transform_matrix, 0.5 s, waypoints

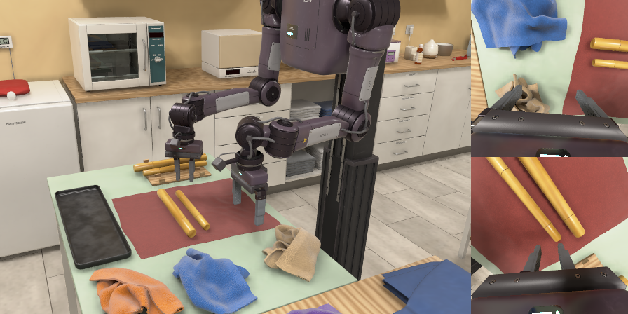R 447 -132 872, 0 0 -100, 84 -54 0, 33. L 409 223 921, 0 0 -100, 0 -100 0, 110. Base. Camera 905 1125 1482, -42 -83 -38, -90 45 2
right matrix: 0.545 0.839 -0.001 0.447 0.839 -0.545 0.000 -0.132 0.000 -0.001 -1.000 0.872; gripper: 0.033
left matrix: 1.000 0.000 -0.002 0.409 0.000 -1.000 -0.001 0.223 -0.002 0.001 -1.000 0.921; gripper: 0.110
base: 0.000 0.000 0.000

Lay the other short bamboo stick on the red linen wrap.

right matrix: 0.925 0.380 -0.001 0.427 0.380 -0.925 -0.002 -0.248 -0.002 0.002 -1.000 0.873
left matrix: 1.000 0.000 -0.001 0.409 0.000 -1.000 0.000 0.223 -0.001 0.000 -1.000 0.922
